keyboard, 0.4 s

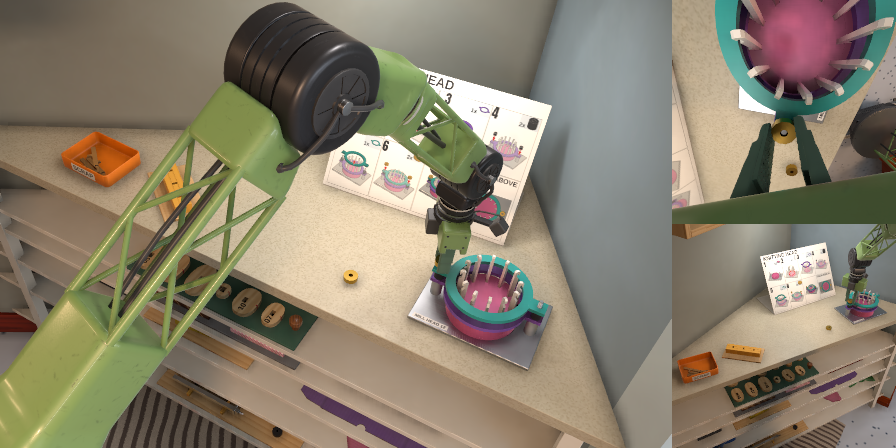R 244 919 843, 0 100 0, -4 0 -100, 26. Camera 1004, 4 70 72, 100 -5 0

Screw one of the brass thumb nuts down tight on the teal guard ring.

> e35 x11
